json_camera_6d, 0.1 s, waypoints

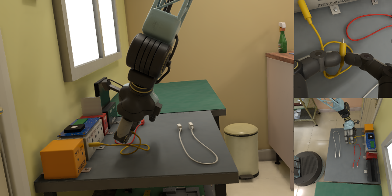R -50 97 891, -20 69 70, 43 -57 69, 4, tips 0 -15 158, 30 95 176, 0 12 160, -30 94 176. Camera 1126, -10 -98 -20
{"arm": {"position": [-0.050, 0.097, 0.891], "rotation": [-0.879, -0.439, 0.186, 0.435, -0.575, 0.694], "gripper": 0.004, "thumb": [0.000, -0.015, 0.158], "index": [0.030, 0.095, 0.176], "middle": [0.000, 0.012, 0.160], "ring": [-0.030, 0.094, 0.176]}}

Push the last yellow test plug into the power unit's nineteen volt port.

{"arm": {"position": [-0.080, 0.120, 0.824], "rotation": [-0.938, -0.335, -0.084, 0.156, -0.627, 0.763], "gripper": 0.000, "thumb": [0.000, -0.001, 0.149], "index": [0.030, 0.095, 0.176], "middle": [0.000, -0.010, 0.145], "ring": [-0.030, 0.094, 0.176]}}
